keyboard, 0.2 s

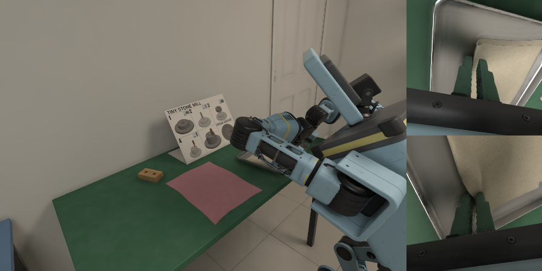R 438 567 1074, -32 90 29, -67 -43 60, 7. L 310 568 932, -32 90 29, -66 -43 61, 9. Base. Camera 1395, -4 40 92, 100 9 0

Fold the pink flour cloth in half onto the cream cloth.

R> z15 L> r1 z14
